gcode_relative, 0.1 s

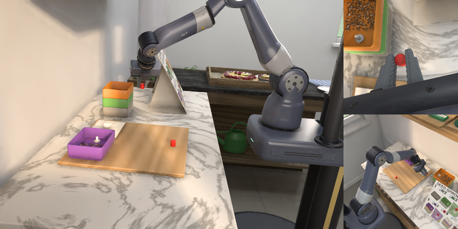R 608 -92 164, 17 -59 -79, -96 -28 1, 17. Base. Camera 441 1132 466, 3 -95 -33, -100 -5 7

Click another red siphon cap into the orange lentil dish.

G91 G1 X18.7 Y-10.1 Z2.8 A-0.1 B-0.3 C-2.3 S0.1
